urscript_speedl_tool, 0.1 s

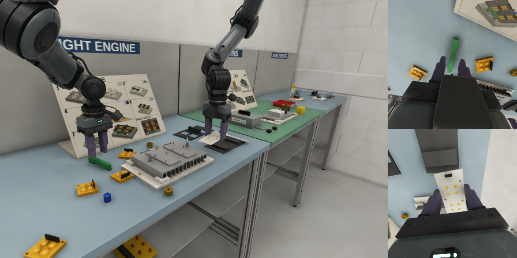R 97 296 815, 2 100 3, 81 0 -59, 55. L -300 325 687, 0 100 0, 53 -1 85, 33. Base. Camera 381, 2 32 95, 100 -5 0

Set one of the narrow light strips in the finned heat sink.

speedl(in_tool([-0.179, -0.025, -0.089, -0.07, -0.10, 1.31]), a=5) # right
rq_move(132) # right
speedl(in_tool([0.000, 0.000, 0.000, 0.00, 0.00, 0.00]), a=5) # left
rq_move(164) # left
set_base([0.000, 0.000, 0.00])
